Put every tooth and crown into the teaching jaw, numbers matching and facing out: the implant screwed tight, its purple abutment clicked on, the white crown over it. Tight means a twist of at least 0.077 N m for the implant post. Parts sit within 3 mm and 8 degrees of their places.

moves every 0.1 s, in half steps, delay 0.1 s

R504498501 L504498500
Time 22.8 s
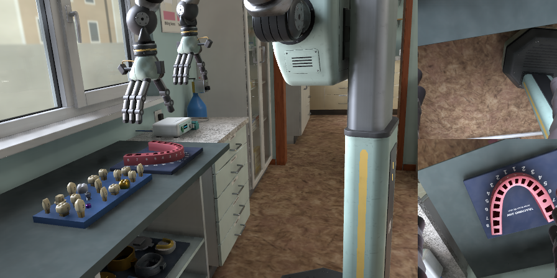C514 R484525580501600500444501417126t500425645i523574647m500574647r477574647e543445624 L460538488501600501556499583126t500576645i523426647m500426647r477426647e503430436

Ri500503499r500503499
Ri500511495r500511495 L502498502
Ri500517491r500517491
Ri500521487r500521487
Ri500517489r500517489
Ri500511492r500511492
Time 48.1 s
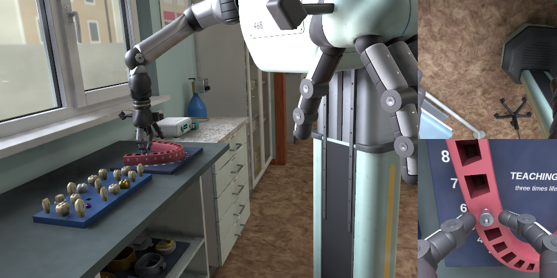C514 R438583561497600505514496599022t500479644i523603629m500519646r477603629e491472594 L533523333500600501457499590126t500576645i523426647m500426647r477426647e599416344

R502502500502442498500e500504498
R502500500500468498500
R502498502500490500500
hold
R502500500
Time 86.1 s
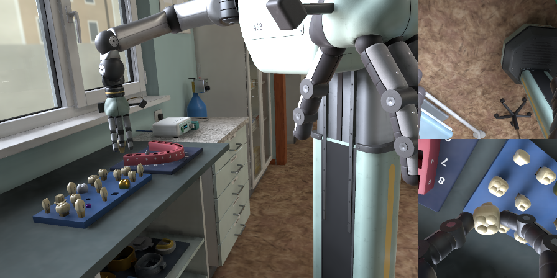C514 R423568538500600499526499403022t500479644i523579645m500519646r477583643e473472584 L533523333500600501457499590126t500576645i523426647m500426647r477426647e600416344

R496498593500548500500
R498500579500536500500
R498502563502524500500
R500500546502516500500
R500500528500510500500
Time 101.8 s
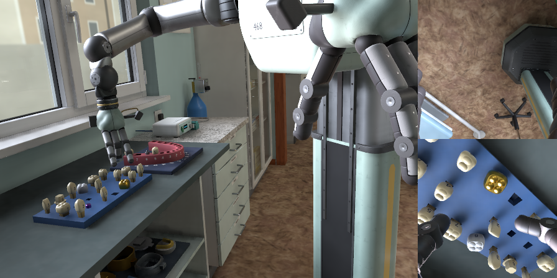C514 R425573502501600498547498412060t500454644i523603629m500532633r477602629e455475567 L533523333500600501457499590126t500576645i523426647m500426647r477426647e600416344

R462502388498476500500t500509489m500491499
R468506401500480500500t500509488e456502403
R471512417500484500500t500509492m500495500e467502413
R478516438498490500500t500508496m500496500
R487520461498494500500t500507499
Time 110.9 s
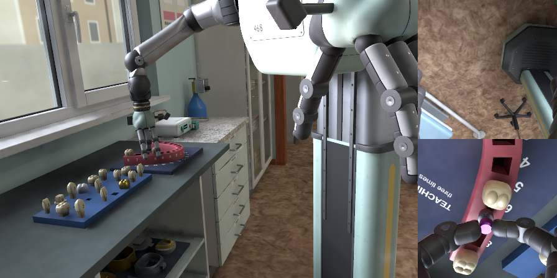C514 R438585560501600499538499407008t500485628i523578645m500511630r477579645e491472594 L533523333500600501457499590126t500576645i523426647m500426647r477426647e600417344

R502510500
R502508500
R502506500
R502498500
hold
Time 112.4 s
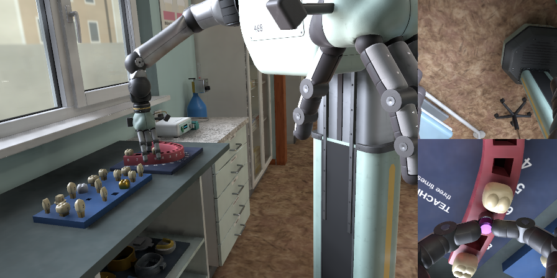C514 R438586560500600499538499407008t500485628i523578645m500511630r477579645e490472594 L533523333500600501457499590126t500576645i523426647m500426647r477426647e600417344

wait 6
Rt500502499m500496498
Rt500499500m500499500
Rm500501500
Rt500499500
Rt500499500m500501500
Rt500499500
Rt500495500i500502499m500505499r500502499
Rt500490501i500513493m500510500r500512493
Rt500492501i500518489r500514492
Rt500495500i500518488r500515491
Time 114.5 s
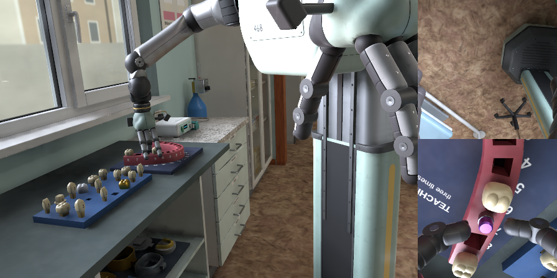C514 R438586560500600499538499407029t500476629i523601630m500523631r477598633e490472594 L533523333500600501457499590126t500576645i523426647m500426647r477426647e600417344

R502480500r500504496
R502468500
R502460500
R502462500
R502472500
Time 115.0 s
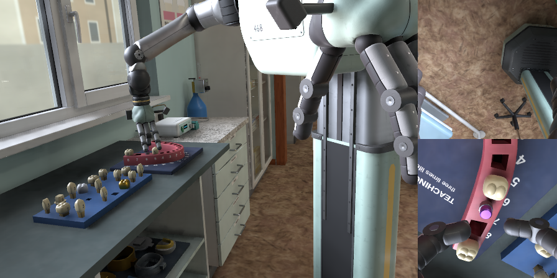C514 R438579560500600499538499407029t500476629i523602629m500523631r477602629e493471595 L533523333500600501457499590126t500576645i523426647m500426647r477426647e600417344

R502482500
hold
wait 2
Rt500498502m500502502
Rt500488511m500513510
Rt500472517m500531516
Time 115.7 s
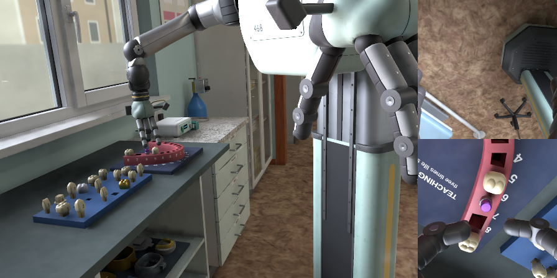C514 R438576560500600499538499407030t500475629i523602629m500523631r477603629e494471596 L533523333500600501457499590126t500576645i523426647m500426647r477426647e600417344

Rt500460515m500539514
Rt500461506m500534506
Rt500474500m500523500
Rt500486498
hold
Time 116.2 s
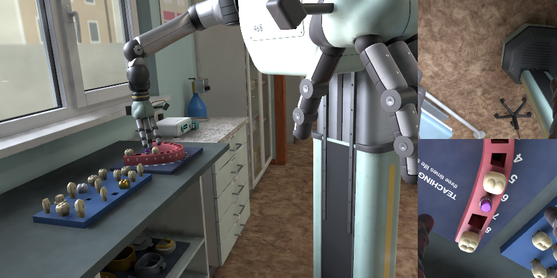C514 R438576560500600499538499407121t500431646i523602629m500569648r477603629e494471596 L533523333500600501457499590126t500576645i523426647m500426647r477426647e600417344

hold
R497492494500498500500t500503500m500496500
R492488487500494500500t500507500m500493500
R482488472500490500500t500510499m500490499
R473490459500486500500t500510499m500490499
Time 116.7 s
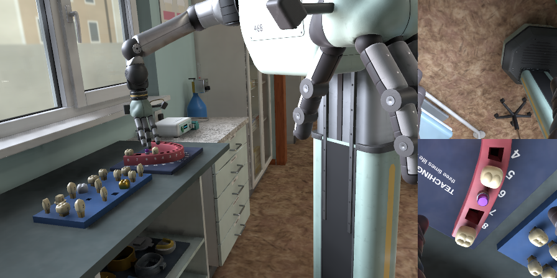C514 R437574558501600499541499409120t500430646i523602629m500568647r477603629e493471595 L533523333500600501457499590126t500576645i523426647m500426647r477426647e600417344

R461492444500476500500t500509499m500490499
R453494433500468500500t500507500m500490500
R448496422500458500500t500506500m500490500
R441498413500452502500t500506500m500489500
R438500407502448502500t500507499m500489500
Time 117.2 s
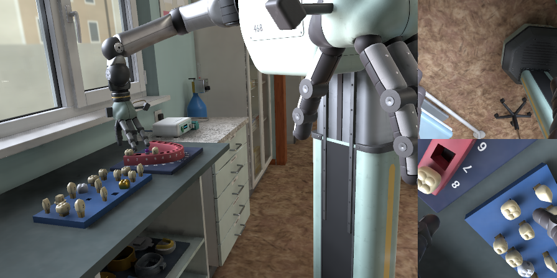C514 R424573541501600499565498424093t500442645i523602629m500552646r477603629e477474588 L533523333500600501457499590126t500576645i523426647m500426647r477426647e600417344

R438502407502446502500t500508499m500488500e414510426
R443504414500452500500t500508500m500488500e424502427
R451506428500464502500t500508500m500488500e439508433
R458512441500472502500t500509500m500488500e452512441
R470516453500480500500t500509500m500490500e466510452
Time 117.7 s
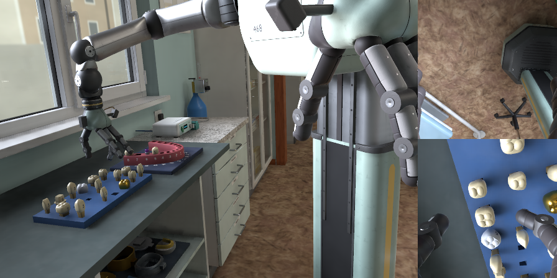C514 R409575518501600500591500458065t500452645i523602629m500535646r477603629e457477569 L533523333500600501457499590126t500576645i523426647m500426647r477426647e600417344

R480518470500488500500t500509500m500495500e475508463
R490516485500492502500t500509500m500496500
R497512494t500510500m500498500
Rt500511500
Rt500502499i500499501m500495499r500499501
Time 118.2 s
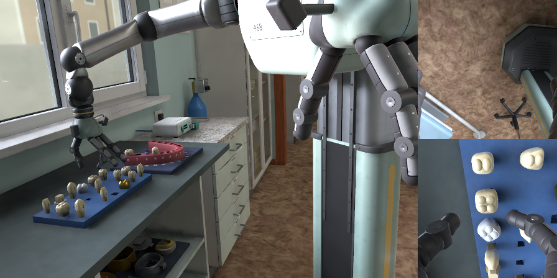C514 R405579512500600500594500466044t500465645i523602629m500527646r477603629e451479561 L533523333500600501457499590126t500576645i523426647m500426647r477426647e600416344

Rt500501500i500501500m500499500r500500501
Rt500502500m500501500
R502506502t500502500m500499500
R502514502t500505499i500498502m500494498r500498502
R502524502t500502500i500500499m500501500r500501499
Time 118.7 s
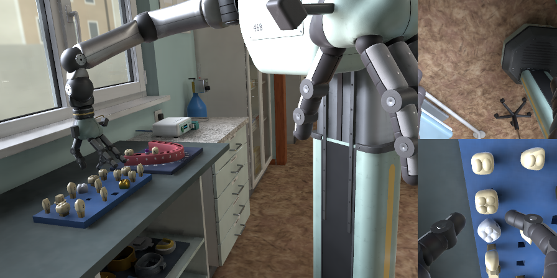C514 R405580512500600500594500466038t500469645i523602630m500525646r477601631e451479561 L533523333500600501457499590126t500576645i523426647m500426647r477426647e600416344

R502530502m500499500
R500530500t500501500i500502498m500504501
R502528500t500501500i500502498r500502498
R502522500
R502516502i500504496
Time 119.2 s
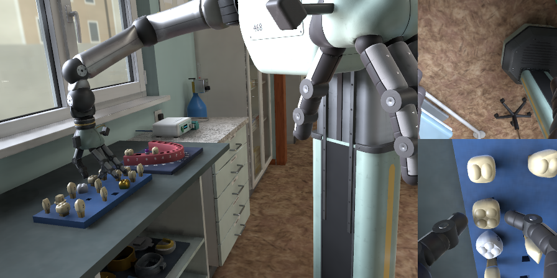C514 R405588512500600500594500466037t500471645i523599632m500525646r477601631e451482559 L533523333500600501457499590126t500576645i523426647m500426647r477426647e600416344

Ri500504496r500503497
hold
hold
Rt500503500i500503497m500497500r500502498
Rt500504500m500496500
Rt500504500
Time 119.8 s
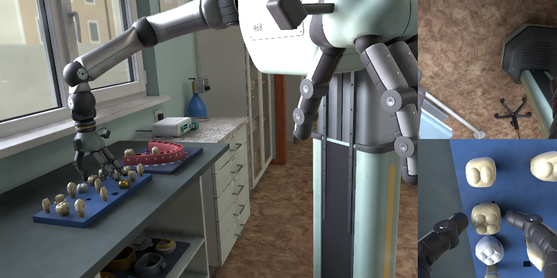C514 R405590512500600500594500466035t500472645i523599633m500525646r477600631e450483559 L533523333500600501457499590126t500576645i523426647m500426647r477426647e600416344

Rt500504500i500504496m500496500
Rt500504500m500496500
Rt500504500
Rt500502499i500504497m500496499r500502498
Rt500505498i500501499m500491497r500499500
Rt500507498i500497502m500487496r500496503
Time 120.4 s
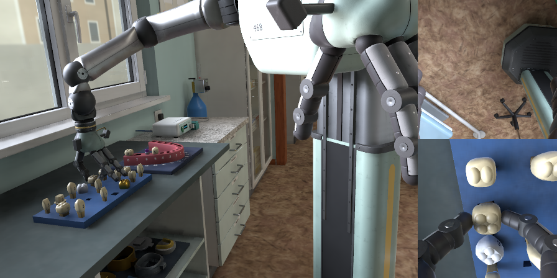C514 R405590512500600500594500466026t500477645i523600632m500521646r477600632e450483559 L533523333500600501457499590126t500576645i523426647m500426647r477426647e600416344

Ri500494505m500489496r500494505
R502492502t500508498i500494505m500488496r500495504
R502482502t500509498i500493505r500497502
R500466500r500497502
R502452500i500496503
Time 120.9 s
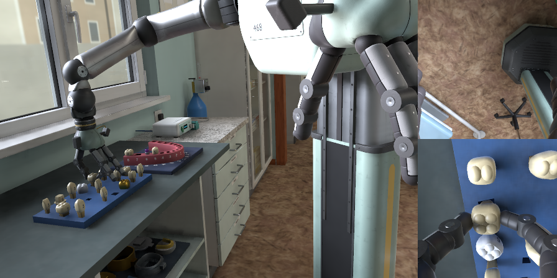C514 R405587513500600500594500466024t500477645i523591638m500519646r477591639e451482560 L533523333500600501457499590126t500576645i523426647m500426647r477426647e600416344

R505438505498508500500i500495503r500497502
R510426517498522500500
R523432537500536498500i500498501
R533450558500548498500i500498501
R539468572500556498500i500497501
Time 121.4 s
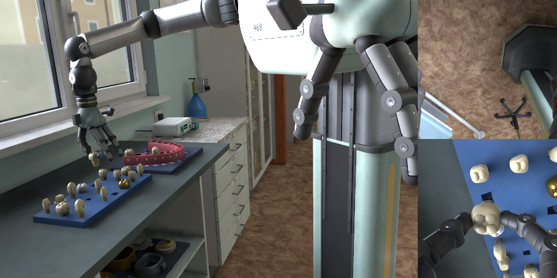C514 R408571518500600499586500448024t500477645i523586642m500519646r477587641e455477567 L533523333500600501457499590126t500576645i523426647m500426647r477426647e600416344

R539486572500558498500
R537494570500558500500i500497502
R536498566500556500500i500496502
R536498566500558498500
R539498570498558498500i500499500
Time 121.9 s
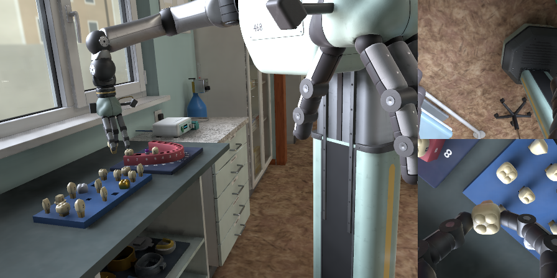C514 R417568537500600499546499411024t500477645i523581644m500519646r477587641e469474581 L533523333500600501457499590126t500576645i523426647m500426647r477426647e600416344

R539498570498556500500i500499500
R539500572500552500500i500498501m500489497
R536500566500544500500
R533500558500536500500e547496524
R526500543500524500500e534500518
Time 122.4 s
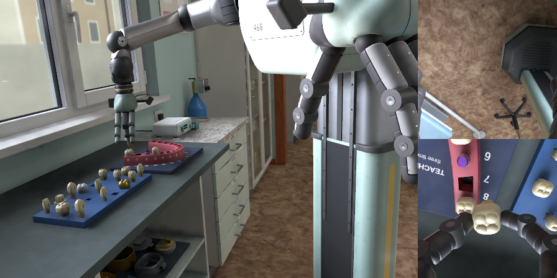C514 R427568555500600498500498400024t500478645i523578645m500520646r477587641e485471592 L533523334500600501457499590126t500576645i523426647m500426647r477426647e600416344

R518500532500514500500e524500511
R510500517500506500500e511498507
R505500507e502500502
Re498504498
R502498500500500500500
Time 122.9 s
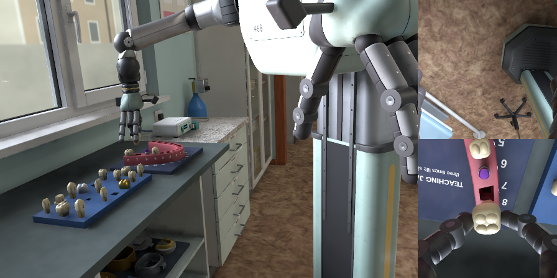C514 R430569561500600498491498400024t500478645i523578646m500520646r477587641e491471594 L533523333500600501457499590126t500576645i523426647m500426647r477426647e600417344

hold
hold
R502506500
R500514500
R500524500
R500530500502500500500
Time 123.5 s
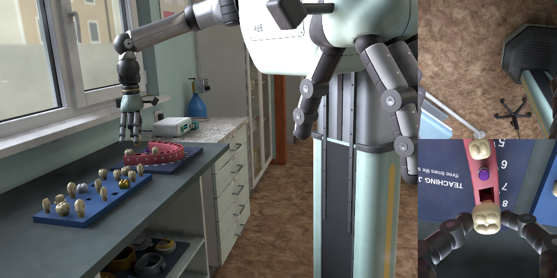C514 R430570561500600498491498400024t500478645i523578646m500520646r477587641e490472594 L533523333500600501457499590126t500576645i523426647m500426647r477426647e600417344

R502536500
R502536498
R502534500
R504530500
R502522500
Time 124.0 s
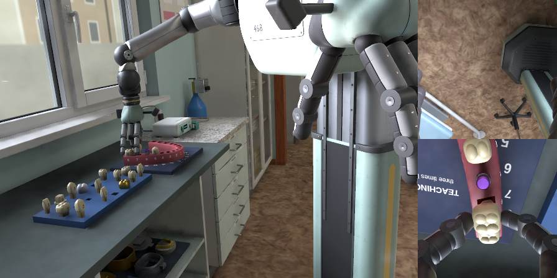C514 R430580561501600499491499400024t500478645i523578646m500520646r477587641e486473593 L533523333500600501457499590126t500576645i523426647m500426647r477426647e600417344

R502514500
hold
R502500500
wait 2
Rt500504499m500494498
R502498500t500499500m500499500
Rm500501500
Rt500499500
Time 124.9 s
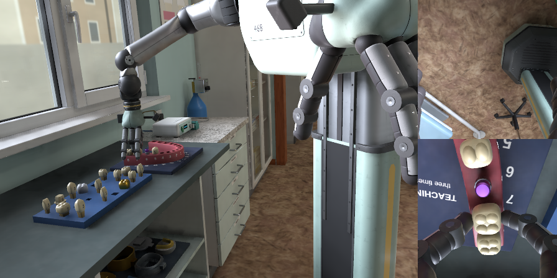C514 R430583561501600499491499400027t500476645i523578646m500521647r477587641e485473592 L533523333500600501457499590126t500576645i523426647m500426647r477426647e600417344

Rt500499500m500501500
Rt500499500m500501500
R502496500t500495500i500502499m500505500r500501499
R502490500t500494500i500513493m500505500r500508494
R502478500500498500500t500496500i500519489r500512491
R500468498500496500500i500518488
R491462479500484500500r500508493
R480464454500468500500i500504496r500505496
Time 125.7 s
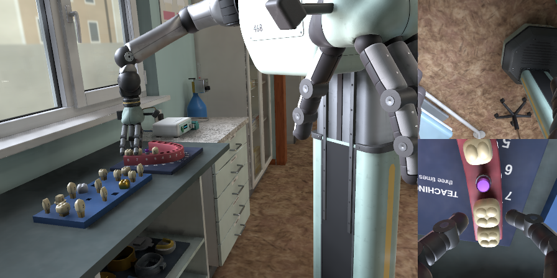C514 R430579561500600499492499400037t500471645i523595636m500526647r477597634e487472593 L533523333500600501457499590126t500576645i523426647m500426647r477426647e600417344

R472476437500452500500i500506494r500504497
R467486430502442500500
R467492430502438500500i500507494
R470496435500438500500
R472498439500438500500
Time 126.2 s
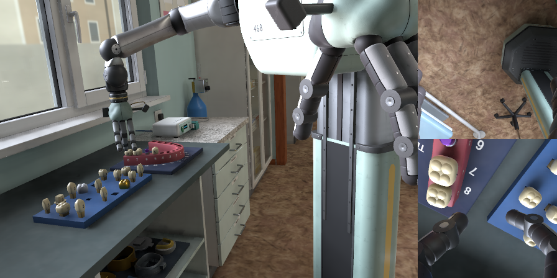C514 R422574545501600500536499407038t500471645i523597634m500527647r477602629e476474586 L533523333500600501457499590126t500576645i523426647m500426647r477426647e600417344

R474498441500438502500
R473498443500438502500i500504496e453498462
R473498443500438500500e454498457
R472498441500438500500e454500455
R477502442500440500500e458504455
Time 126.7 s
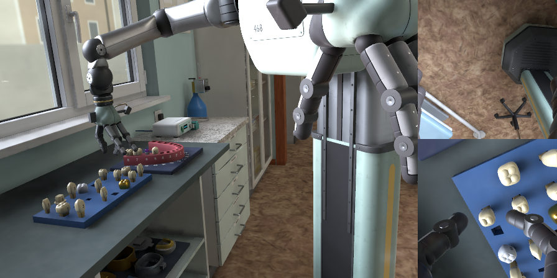C514 R414574529500600500582500443038t500471645i523599632m500527647r477602629e463475576 L533523333500600501457499590126t500576645i523426647m500426647r477426647e600417344

R473498443500440502500
R472500439500438502500
R469504433500438500500
R467506432500440500500
R470510437500450500500
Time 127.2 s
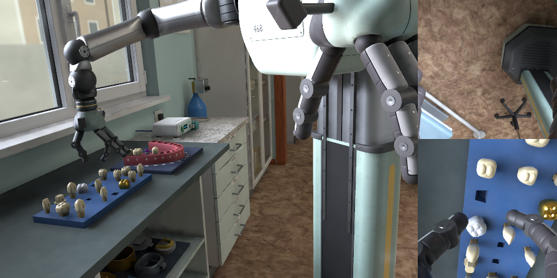C514 R406574512501600500600499497038t500471645i523599632m500527647r477602629e452476563 L533523333500600501457499590126t500576645i523426647m500426647r477426647e600417344

R475512447500462500500
R486516466500474502500
R494516483498484502500
R499510494
hold
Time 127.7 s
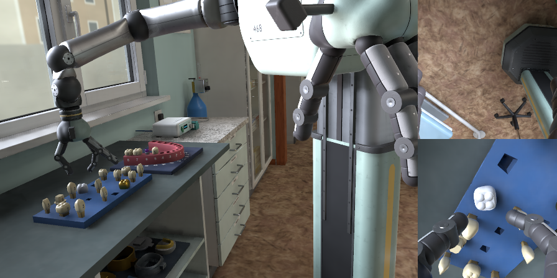C514 R400579500501600500596499529038t500471645i523599632m500527647r477602629e445478551 L533523333500600501457499590126t500576645i523426647m500426647r477426647e600417344

hold
hold
R500504502
R500512502
R502520502
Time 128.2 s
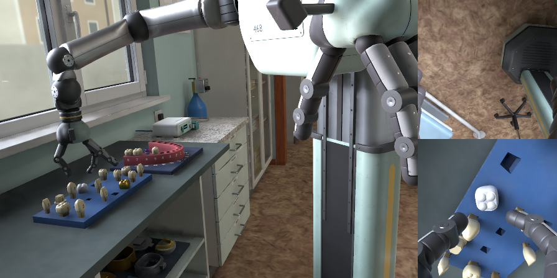C514 R400580500500600500596500529038t500471645i523599632m500527647r477602629e445479551 L533523333500600501457499590126t500576645i523426647m500426647r477426647e600417344

R502524502
R500530502
R500534502502500502500
R502530502
R502524500500500500500
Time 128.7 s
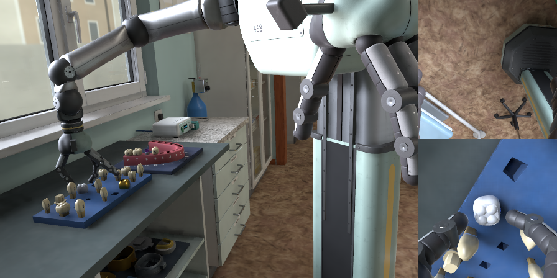C514 R400588500500600501595500530038t500471645i523599632m500527647r477602629e445482549 L533523333500600501457499590126t500576645i523426647m500426647r477426647e600417344

R502516500
R502510502
R502504502
hold
hold
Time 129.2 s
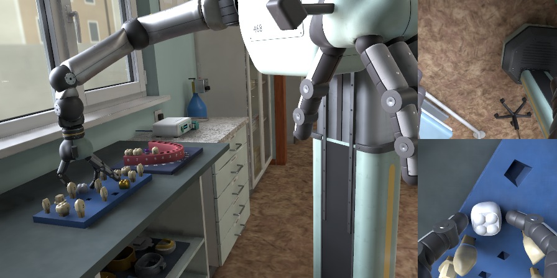C514 R400591500500600500596500530038t500471645i523599632m500527647r477602629e445484547 L533523333500600501457499590126t500576645i523426647m500426647r477426647e600417344

hold
Rt500504500i500504497m500496500
Rt500505500m500495500
Rt500505500m500495500
Rt500505500m500496500
Rt500503499i500499500m500496499
Rt500506498i500497503m500491497r500498502
